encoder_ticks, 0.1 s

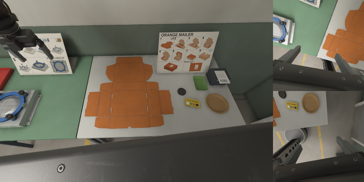R joints 33 125 -55 120 -62 17 99, 188 -635 392, 0 0 -100, 0 -100 0, 110. L joints 111 43 -112 86 -84 16 131, 558 387 399, 1 0 -100, 0 -100 0, 110. Torso joints 932. Base. Head -7 60. Camera 109 -7 791, 50 -6 -86, -12 -99 0
2426,3466,1423,3413,1344,2238,3178,110,3316,2533,773,3029,1095,2230,3544,110,932,0,0,2048,1970,2732

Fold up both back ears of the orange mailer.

2414,3454,1440,3405,1337,2238,3183,110,3309,2520,768,3003,1098,2234,3531,110,931,-1,0,2048,1968,2731
